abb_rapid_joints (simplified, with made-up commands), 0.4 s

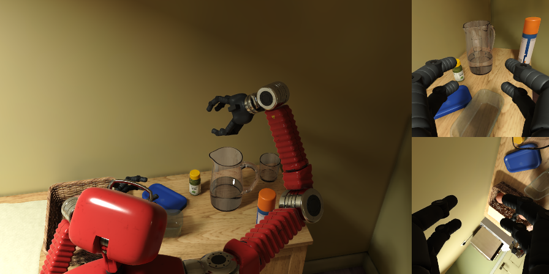R joints 82 58 -24 89 -83 96 15, 569 -369 408, 53 56 -64, -75 -4 -66, 56, tips 18 -37 147, 18 36 147, -18 36 147, -18 -36 147. L joints 36 5 -30 120 -126 64 -112, 485 -122 221, 32 -93 -18, -95 -31 -11, 61, tips 18 39 146, 18 -38 147, -18 -38 147, -18 38 147. Torso joints 356. Camera -652 -38 1333, 76 -18 -62, -23 -97 0
T_ROB_R: MoveAbsJ [82.4,58.4,-23.8,88.9,-83.0,96.3,15.3], v10, fine, tool0;
T_ROB_R: g_MoveTo 56.5;
T_ROB_R: Set_thumb [18.4,-36.8,146.9];
T_ROB_R: Set_index [18.4,35.7,146.7];
T_ROB_R: Set_middle [-18.4,35.7,146.7];
T_ROB_R: Set_ring [-18.4,-35.7,146.7];
T_ROB_L: MoveAbsJ [36.0,5.1,-30.1,120.3,-125.7,64.0,-111.8], v10, fine, tool0;
T_ROB_L: g_MoveTo 61.4;
T_ROB_L: Set_thumb [18.4,39.0,146.3];
T_ROB_L: Set_index [18.4,-38.4,146.8];
T_ROB_L: Set_middle [-18.4,-38.4,146.8];
T_ROB_L: Set_ring [-18.4,38.4,146.8];
Set_torso [355.7];

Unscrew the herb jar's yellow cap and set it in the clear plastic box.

T_ROB_R: MoveAbsJ [90.3,46.4,-36.6,70.9,-93.1,102.3,36.5], v300, fine, tool0;
T_ROB_R: g_MoveTo 57.5;
T_ROB_R: Set_thumb [18.4,-36.3,146.9];
T_ROB_R: Set_index [18.4,36.7,146.9];
T_ROB_R: Set_middle [-18.4,36.7,146.9];
T_ROB_R: Set_ring [-18.4,-36.6,146.9];
T_ROB_L: MoveAbsJ [31.9,-0.2,-33.3,118.9,-136.9,62.7,-106.6], v150, fine, tool0;
T_ROB_L: g_MoveTo 61.9;
T_ROB_L: Set_thumb [18.4,39.7,146.5];
T_ROB_L: Set_index [18.4,-38.8,146.8];
T_ROB_L: Set_middle [-18.4,-38.8,146.8];
T_ROB_L: Set_ring [-18.4,38.7,146.8];
